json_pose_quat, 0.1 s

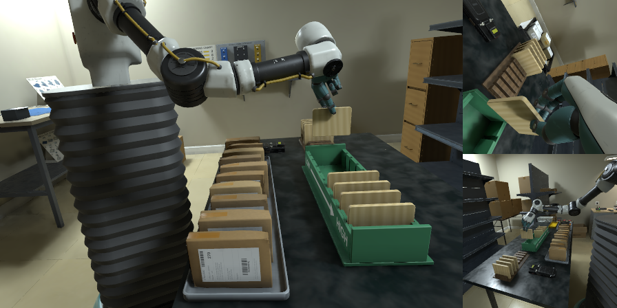R 534 -386 935, 40 -14 -90, 43 90 5, 3, tips 15 39 124, 24 57 125, 6 57 125, -10 41 57, -22 41 51. Base. Camera -19 -1054 1093, 32 89 -31, 93 -36 -9
{"arm": {"position": [0.534, -0.386, 0.935], "rotation": [0.217, 0.220, 0.951, -0.026], "gripper": 0.003, "thumb": [0.015, 0.039, 0.124], "index": [0.024, 0.057, 0.125], "middle": [0.006, 0.057, 0.125], "ring": [-0.010, 0.041, 0.057], "little": [-0.022, 0.041, 0.051]}, "base": [0.000, 0.000, 0.000]}

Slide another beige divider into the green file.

{"arm": {"position": [0.504, -0.437, 0.931], "rotation": [0.215, 0.219, 0.951, -0.030], "gripper": 0.000, "thumb": [0.016, 0.053, 0.119], "index": [0.022, 0.050, 0.123], "middle": [0.005, 0.050, 0.122], "ring": [-0.010, 0.042, 0.056], "little": [-0.022, 0.042, 0.051]}}
